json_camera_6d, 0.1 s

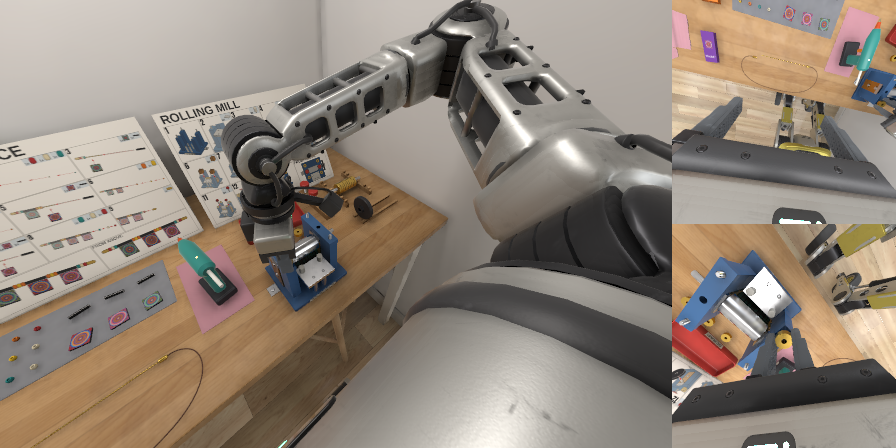R -89 63 399, 0 70 72, 20 70 -68, 21. L -353 66 94, 0 69 72, 76 -46 45, 110. Base. Head -40 46. Camera 465, 0 -69 -72
{"right": {"position": [-0.089, 0.063, 0.399], "rotation": [0.980, -0.143, 0.135, 0.197, 0.704, -0.682], "gripper": 0.021}, "left": {"position": [-0.353, 0.066, 0.094], "rotation": [-0.644, -0.551, 0.530, 0.765, -0.464, 0.447], "gripper": 0.110}, "base": [0.000, 0.000, 0.000], "head": [-0.699, 0.804]}

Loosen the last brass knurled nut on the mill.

{"right": {"position": [-0.089, 0.063, 0.398], "rotation": [0.995, -0.071, 0.066, 0.097, 0.715, -0.692], "gripper": 0.000}, "left": {"position": [-0.353, 0.066, 0.094], "rotation": [-0.645, -0.551, 0.530, 0.765, -0.464, 0.447], "gripper": 0.110}, "base": [0.000, 0.000, 0.000], "head": [-0.698, 0.804]}
